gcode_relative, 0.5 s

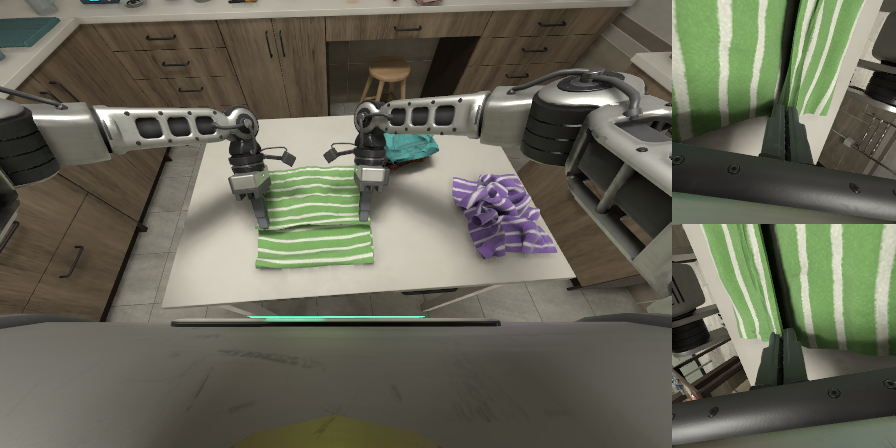R 372 -65 871, -61 5 -79, 79 4 -61, 2. L 354 168 872, -60 -11 -79, -79 -4 61, 2. Base. Head 0 62. Camera 104 0 1332, 47 0 -88, 0 -100 0

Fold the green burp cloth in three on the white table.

T1 G91 G1 X3.4 Y1.1 Z-4.8 A-0.2 B0.3 C0.3 S0.0
T2 G91 G1 X3.9 Y-0.3 Z-5.3 A0.1 B0.7 C-0.3 S0.0
